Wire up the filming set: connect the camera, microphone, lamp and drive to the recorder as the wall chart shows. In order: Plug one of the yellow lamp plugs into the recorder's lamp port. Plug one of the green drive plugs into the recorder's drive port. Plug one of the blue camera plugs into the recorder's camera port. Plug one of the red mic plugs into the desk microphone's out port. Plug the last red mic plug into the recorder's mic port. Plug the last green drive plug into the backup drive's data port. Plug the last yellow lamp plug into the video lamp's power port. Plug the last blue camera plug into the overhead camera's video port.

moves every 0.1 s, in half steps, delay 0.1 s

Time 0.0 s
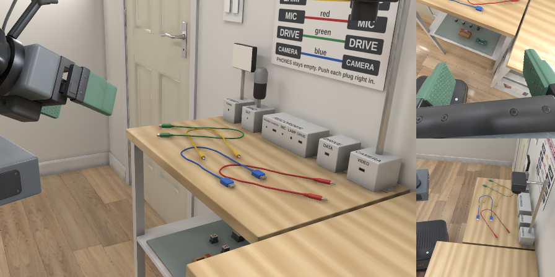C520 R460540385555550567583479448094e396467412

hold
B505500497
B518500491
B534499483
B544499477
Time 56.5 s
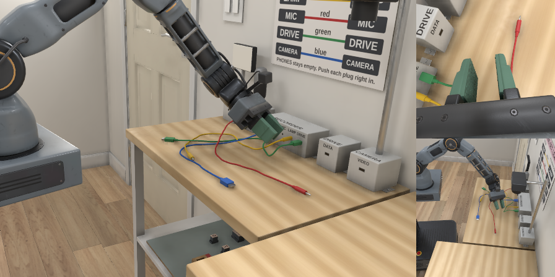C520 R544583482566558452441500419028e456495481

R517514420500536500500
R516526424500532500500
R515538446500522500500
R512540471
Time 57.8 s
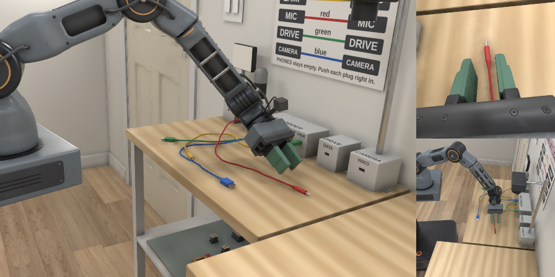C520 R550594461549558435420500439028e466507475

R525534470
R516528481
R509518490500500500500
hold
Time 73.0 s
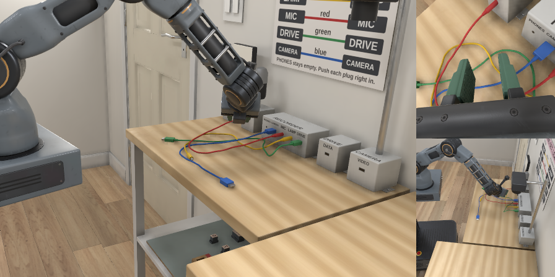C520 R524583527502558581600504495035e462497470

R463500504500462500500
R463500504499462498500
R464500506499462498500
R463500504500462500500
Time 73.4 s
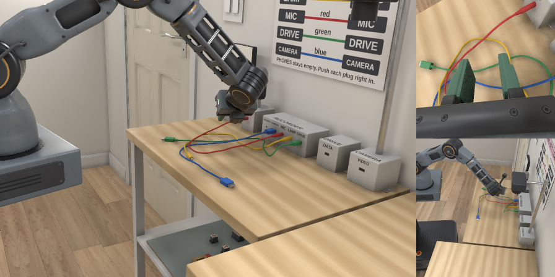C520 R516583528480559578597502523035e463500471

R463500504500462500500
R465500504499462498500
R464500502499462498500
R464500502500462500500
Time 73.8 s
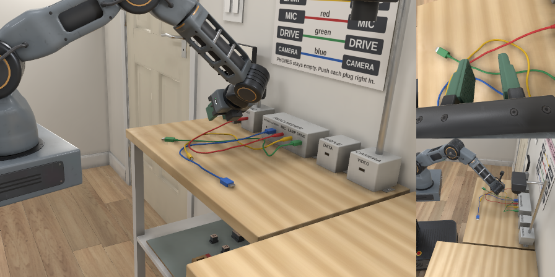C520 R509583529459559569587502550035e464502473

R464500502500462500500
R464500502500462500500
R466502501499462498500
R466502501499462498500
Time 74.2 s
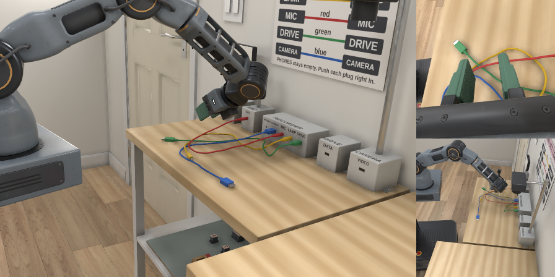C520 R501583530441559555569502572035e464505477

R466502501500462500500
R467504503500462500500
R468508500502462499500
R468510500502462499500
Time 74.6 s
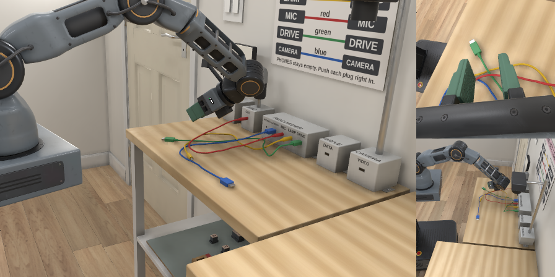C520 R494584530429560537546501589035e464508481

R470516500500462500500
R474530500500466500500
R480540499500474500500
R491536499500486500500
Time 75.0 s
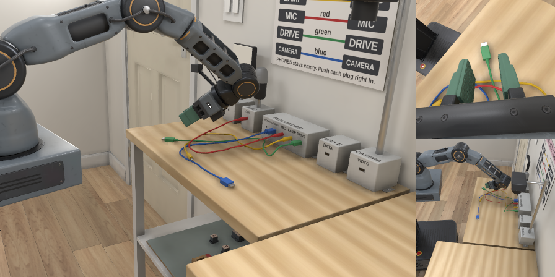C520 R488589530422560518522500598035e463513487

R498522501
hold
R500502500
hold
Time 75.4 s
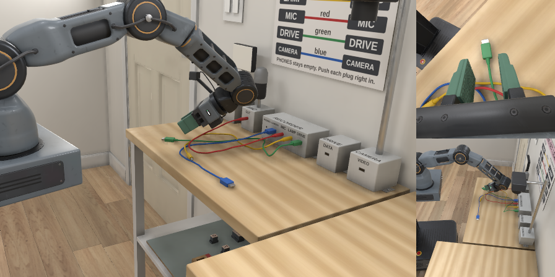C520 R487593530421560515518500598035e464517488

hold
R482508503499498498497
R463518504499496498500
R457528507500496500500
R464532506
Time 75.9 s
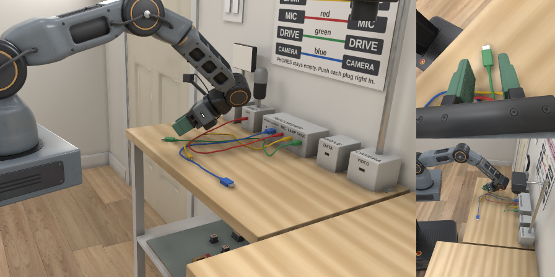C520 R482596531422561513516500599032e463515489

R476528504
R487518501
R496508500
hold
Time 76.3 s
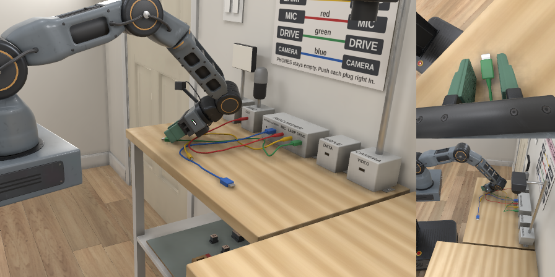C520 R477601531421560513516500599032e462515491

hold
R500500500500500500468
hold
hold
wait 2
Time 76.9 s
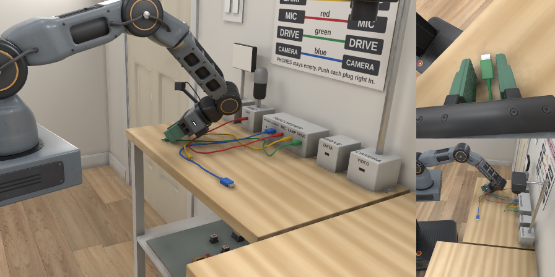C520 R477601531421560513516500599025e462515491

hold
hold
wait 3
R504492498
R507478495
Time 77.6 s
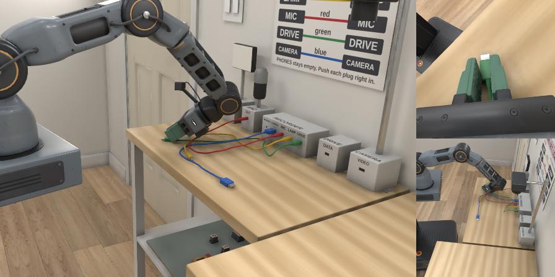C520 R477601531421560513516500599016e462515491

R514454492500508500500
R519436488500518500500
R526440485500528500500
R532454483500534500500
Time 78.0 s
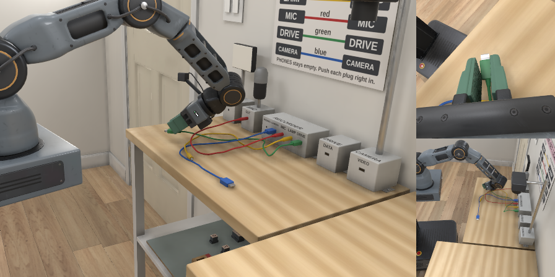C520 R480592530422561518522500597016e461509488

R537468480501538502500
R539476480501540502500
R541484479500538500500
R543490478499538498500
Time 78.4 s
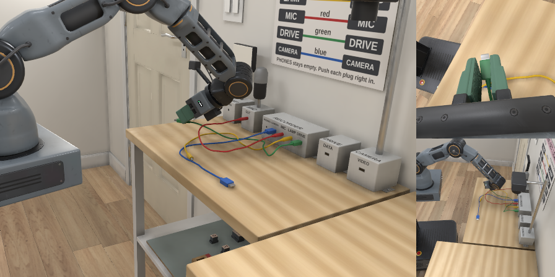C520 R488585526430560538548500588016e461502480

R545494477500538500500
R546498475500538500500
R546500475500538500500
R546498475500538500500
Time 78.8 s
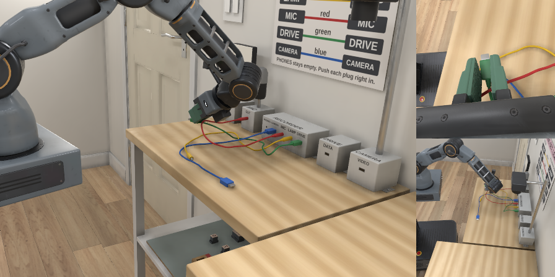C520 R497583521443560556570500571016e462499473

R546500475500538500500
R546500475499538498500
R546500475499538498500
R548500474500538500500
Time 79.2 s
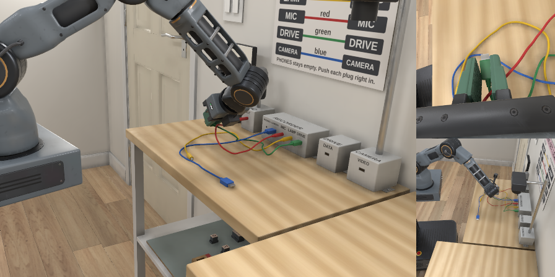C520 R507583515461560570588500548016e463498466

R548500474500538500500
R548500474500538500500
R547498472500538500500
R547500472500538500500
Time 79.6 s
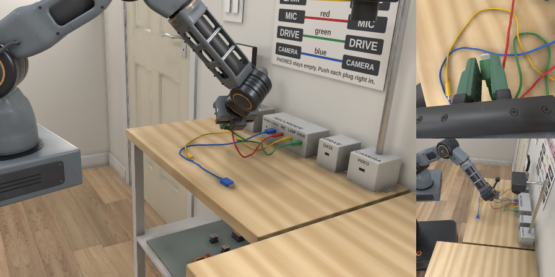C520 R517583510482560578598500522016e463496462

R547500472499538498500
R547500472499538498500
R548500469500538500500
R548500469500538500500
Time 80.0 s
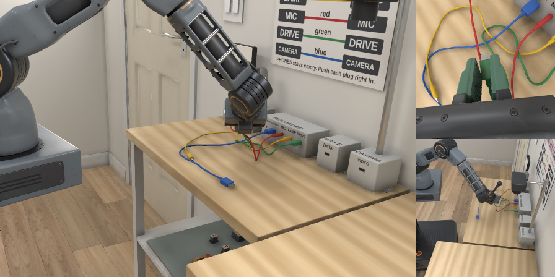C520 R527583503505560580600500494016e463495458

R548500469500538500500
R546498470500538500500
R546498470499538498500
R546500470499538498500
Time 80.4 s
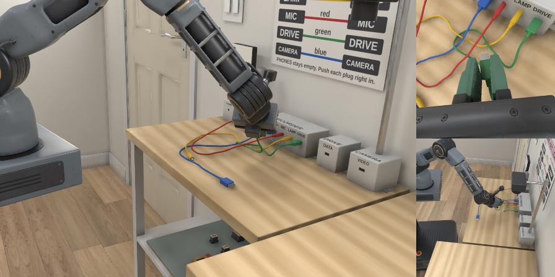C520 R537583497526560575594501466016e462494456

R545502468500538500500
R547500468500540500500
R547500468500540500500
R546502470500538500500
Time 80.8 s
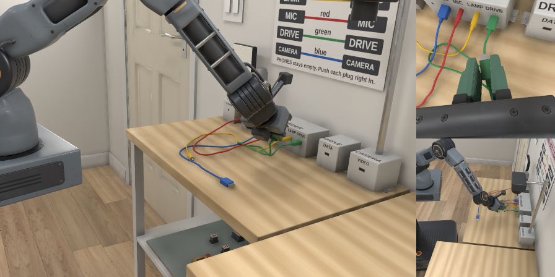C520 R547583490547560565581500441016e462494455

R548504469500538500500
R551508472499538498500
R556522479499534498500
R559538491500528500500
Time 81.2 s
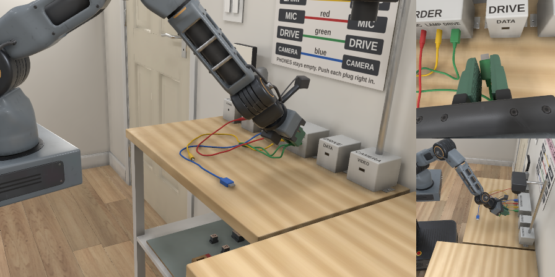C520 R558584483563560549561500421016e464496456

R552540505500516500500
R537532515
R522516512
R512506508
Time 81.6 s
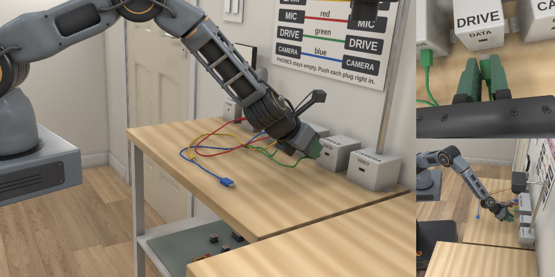C520 R568592483569560540550501413016e469506458

R504500505
hold
hold
hold
